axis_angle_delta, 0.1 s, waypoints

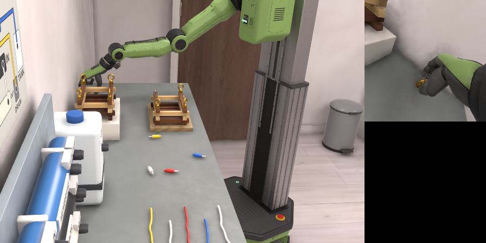R 734 -322 37, 9 -5 -99, 95 -30 10, 30, tips 15 24 124, 24 69 125, 6 69 126, -10 40 66. Base. Camera 1332 1433 784, -48 -76 -43, -86 51 5

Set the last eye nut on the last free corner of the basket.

position: 0.0 0.0 -2.1; rotation: -0.62 -0.47 -0.63 0.3; thumb: 0.1 0.0 0.0; ring: 0.0 0.0 0.0
base: 0.0 0.0 0.0
